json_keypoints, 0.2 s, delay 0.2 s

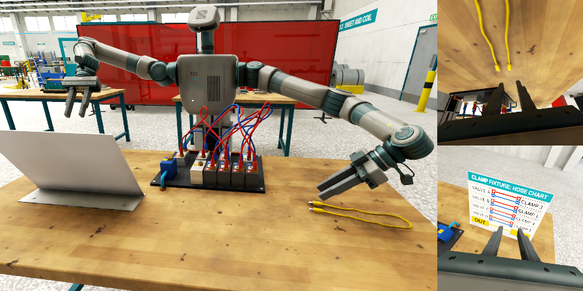R 515 -427 1130, 73 16 -67, 21 -98 0, 40. L 636 459 940, -14 -69 -71, 99 -12 -8, 34. Base. Camera 1287 225 1327, -93 -13 -36, -14 99 0
{"right": {"points": [428.1, -446.1, 1209.9, 509.0, -397.9, 1129.6, 521.7, -456.9, 1129.6]}, "left": {"points": [652.5, 542.4, 1024.8, 662.7, 456.0, 937.7, 608.8, 462.7, 941.8]}, "base": [0.0, 0.0, 0.000]}

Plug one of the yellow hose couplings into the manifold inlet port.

{"right": {"points": [428.2, -446.5, 1209.7, 509.1, -398.2, 1129.4, 521.7, -457.3, 1129.4]}, "left": {"points": [650.6, 545.4, 1002.3, 662.7, 457.4, 917.3, 609.1, 466.7, 917.3]}, "base": [0.1, -0.2, 0.000]}
